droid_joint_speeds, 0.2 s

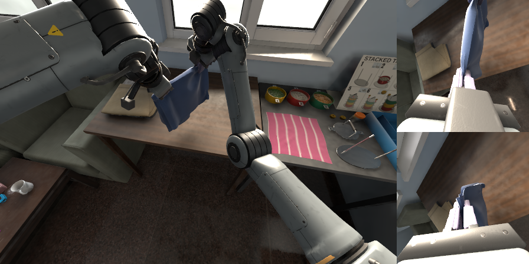R joints 74 -7 9 61 -45 -110 -77, 736 -190 1080, 50 -5 -87, -77 -48 -42, 11. L joints 126 7 -107 76 -64 10 100, 637 -30 1079, 55 -18 -82, -78 -48 -41, 8. Torso joints 258. Base. Head -18 54. Camera 229 -22 1382, 56 -18 -81, -31 -95 0

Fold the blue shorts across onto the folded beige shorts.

[-0.16, -0.01, -0.26, 0.29, 0.11, 0.11, 0.40, 0.93, 0.01, 0.27, -0.08, 0.19, 0.22, -0.14, -0.46, 0.95, 0.000, 0.000, 0.000, 0.00, 0.00, 0.00]
